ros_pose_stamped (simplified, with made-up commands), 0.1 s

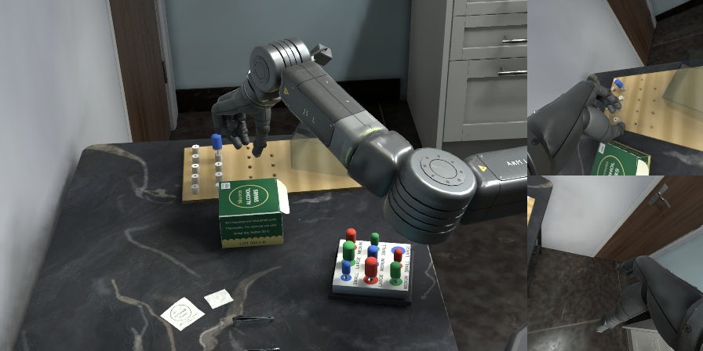R 565 -148 236, 0 0 -100, 100 0 0, 96, tips 15 -12 123, 21 106 124, 4 106 125, -13 107 122, -28 104 102. L 669 324 97, 3 -2 -100, -93 37 -4, 25, tips 15 -27 124, 23 -67 126, 7 -66 125, -10 -40 66, -21 -39 59. Camera 63 1330 796, 42 -73 -55, -88 -47 -5
right_pose: {position: {x: 0.5653, y: -0.1479, z: 0.2358}, orientation: {x: -0.707, y: -0.707, z: 0.002, w: 0.001}}
right_gripper: {position: 0.0960}
right_thumb: {thumb_x: 0.0149, thumb_y: -0.0120, thumb_z: 0.1231}
right_index: {index_x: 0.0211, index_y: 0.1056, index_z: 0.1242}
right_middle: {middle_x: 0.0039, middle_y: 0.1063, middle_z: 0.1253}
right_ring: {ring_x: -0.0125, ring_y: 0.1067, ring_z: 0.1216}
right_little: {little_x: -0.0281, little_y: 0.1044, little_z: 0.1022}
left_pose: {position: {x: 0.6692, y: 0.3243, z: 0.0967}, orientation: {x: -0.559, y: 0.829, z: -0.019, w: 0.008}}
left_gripper: {position: 0.0246}
left_thumb: {thumb_x: 0.0148, thumb_y: -0.0270, thumb_z: 0.1240}
left_index: {index_x: 0.0233, index_y: -0.0667, index_z: 0.1258}
left_middle: {middle_x: 0.0068, middle_y: -0.0664, middle_z: 0.1252}
left_ring: {ring_x: -0.0098, ring_y: -0.0403, ring_z: 0.0661}
left_little: {little_x: -0.0215, little_y: -0.0390, little_z: 0.0594}

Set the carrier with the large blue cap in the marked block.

right_pose: {position: {x: 0.5649, y: -0.1478, z: 0.2362}, orientation: {x: -0.707, y: -0.707, z: 0.001, w: 0.001}}
left_pose: {position: {x: 0.7193, y: 0.2960, z: 0.0972}, orientation: {x: -0.555, y: 0.831, z: -0.019, w: 0.014}}
left_gripper: {position: 0.0249}
left_thumb: {thumb_x: 0.0148, thumb_y: -0.0269, thumb_z: 0.1239}
left_middle: {middle_x: 0.0068, middle_y: -0.0665, middle_z: 0.1252}
left_ring: {ring_x: -0.0098, ring_y: -0.0404, ring_z: 0.0658}
left_little: {little_x: -0.0213, little_y: -0.0390, little_z: 0.0595}
